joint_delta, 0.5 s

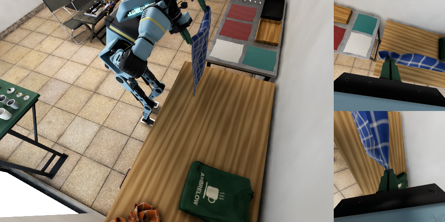R joints 150 35 -75 109 97 -105 -16, 449 -146 1302, 56 0 -83, 83 1 56, 2. L joints 150 34 -72 107 97 -107 75, 442 142 1316, 57 0 -82, 0 -100 1, 2. Torso joints 434. Base. Camera 652 -850 1852, -24 45 -86, 92 38 -5

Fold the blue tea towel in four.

R499502500502496503500498 L499501500500498501498498 B380507499
